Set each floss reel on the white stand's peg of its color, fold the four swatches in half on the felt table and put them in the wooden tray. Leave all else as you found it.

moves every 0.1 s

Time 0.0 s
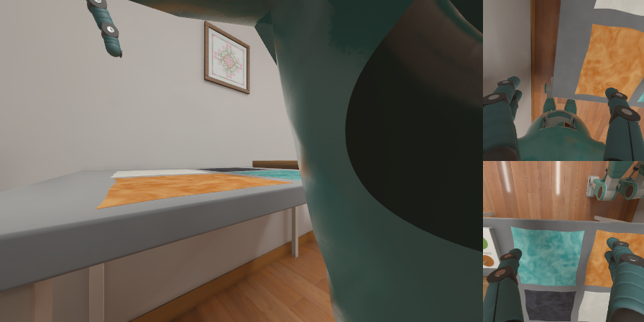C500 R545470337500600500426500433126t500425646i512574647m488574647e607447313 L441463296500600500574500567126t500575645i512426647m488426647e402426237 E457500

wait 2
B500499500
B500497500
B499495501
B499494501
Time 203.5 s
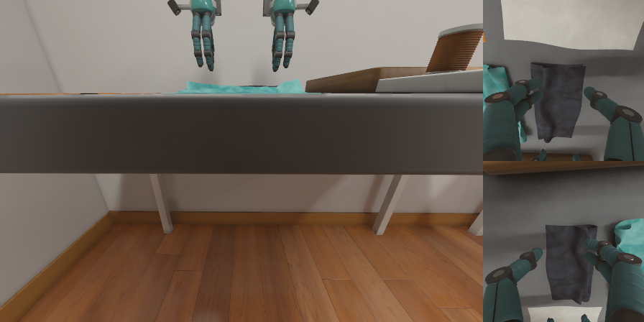C523 R525481375501600501499501400064t500459645i512540646m488540646e559439311 L476482376500600500501500600063t500540645i512460646m488460646e442439311 E500523

B500519499
B500522499
B500526499
B500529499
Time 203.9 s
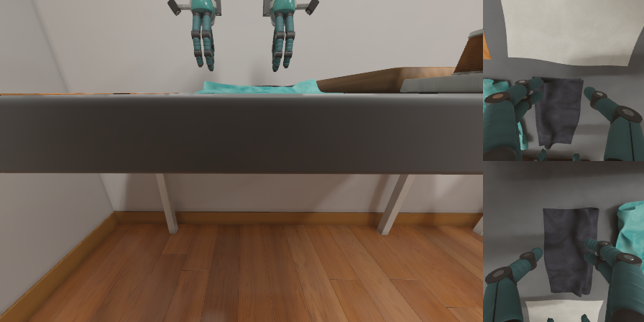C522 R526481376501600501499501400064t500459645i512540646m488540646e560439312 L477482377500600500502500600063t500540645i512460646m488460646e443439312 E500523

B500532499
B500534499
B501535499
B501536499
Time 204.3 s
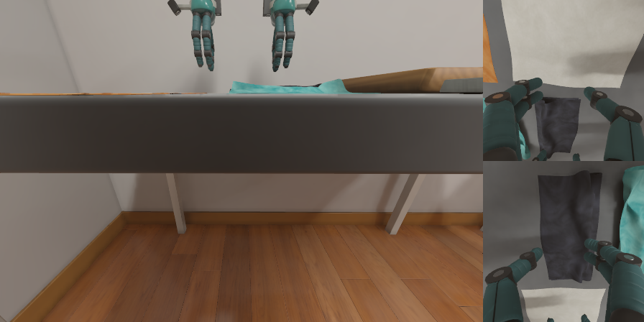C523 R519482376501600501498501400064t500459645i512540646m488540646e554440312 L470483377500600500502500600063t500540645i512460646m488460646e437440312 E500523

B500538499
B500538499
B500538499
B500537499
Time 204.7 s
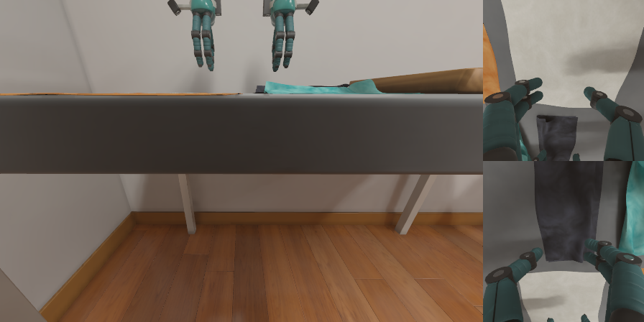C523 R524481376501600501498501400064t500459645i512540646m488540646e559440312 L476482377500600500502500600063t500540645i512460646m488460646e442440312 E500523

B500535499
B500533499
B500532499
B500529499
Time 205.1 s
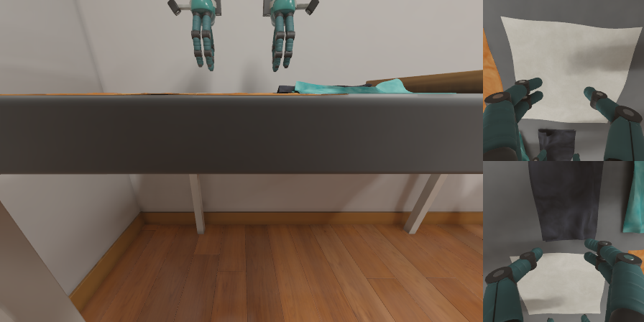C523 R523482376501600501499501400064t500459645i512540646m488540646e558441312 L474483376500600500501500600063t500540645i512460646m488460646e442441311 E500523

B500526500
B500523500
B500519499
B500515499
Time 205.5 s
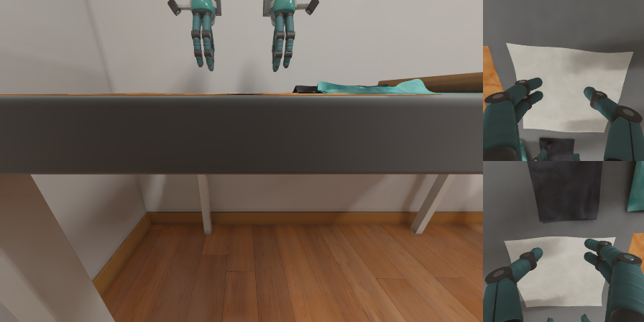C523 R524482377501600501498501400064t500459645i512540646m488540646e559440312 L475483378500600500502500600063t500540645i512460646m488460646e442440313 E500523

B500511500
B500506500
hold
hold
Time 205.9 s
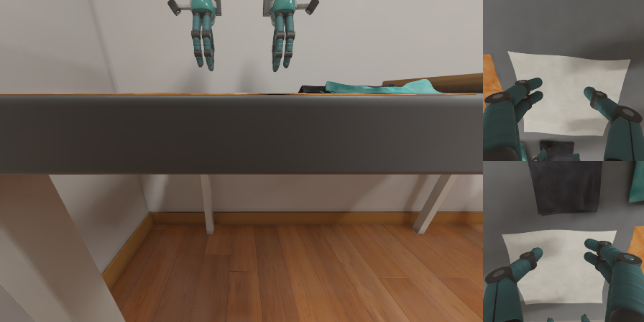C522 R525480377501600501499501400064t500459645i512540646m488540646e560438313 L476481377500600500501500600063t500540645i512460646m488460646e443438312 E500523

hold
hold
hold
R499502501 L499502501
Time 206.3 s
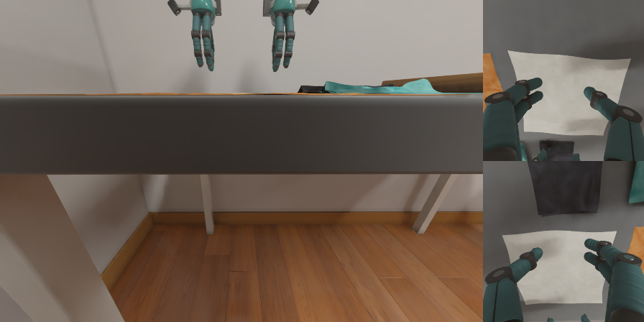C522 R524480377501600501499501400064t500459645i512540646m488540646e559438313 L476481377500600500501500600063t500540645i512460646m488460646e443438312 E500523

R498505502 L497505502
R497509503 L495509503
R497511503 L494512503
R496514504499500500500 L493514504
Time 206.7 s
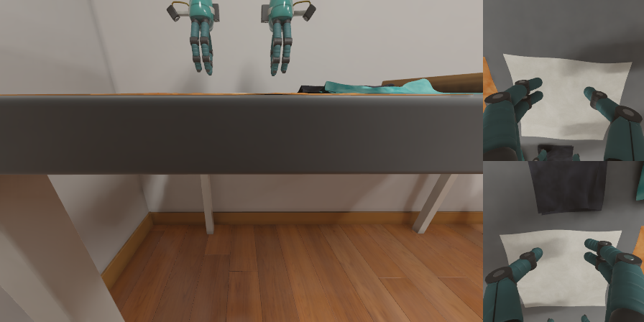C522 R523482378501600501499501400064t500459645i512540646m488540646e558440314 L474484378500600500501500600063t500540645i512460646m488460646e441440313 E500523

R495516505 L492516505
R495516504 L493517504499500500500
R497516503 L495517503
R499514501499499501500 L498514502
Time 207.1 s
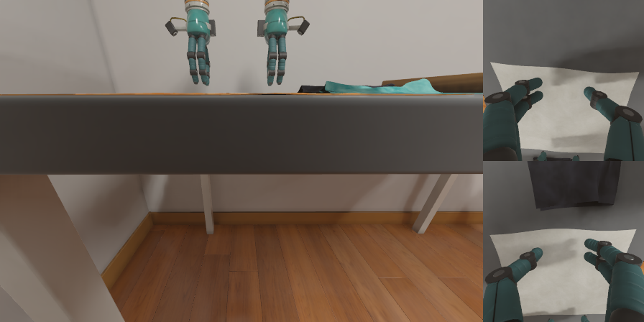C522 R522489379501600500499500400064t500459645i512540646m488540646e555444314 L471491380500600499501501600063t500540645i512460646m488460646e440444314 E500523

R500511500 L499512501
R500507500500500500500 L499508500
R500504500 L500504500
L500502500
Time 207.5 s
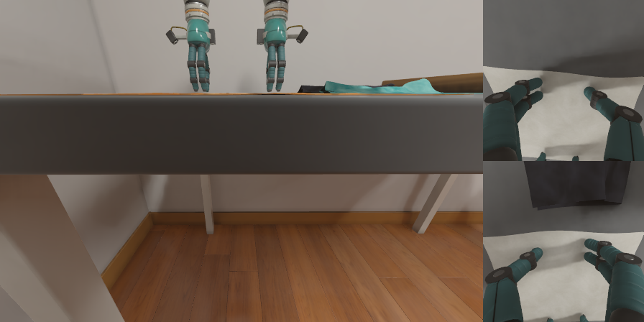C522 R521493380500600499499499400064t500459645i512540646m488540646e556446315 L471495380500600499501501600063t500540645i512460646m488460646e438445314 E500523

hold
hold
hold
R500501500
R500502500 L500501500
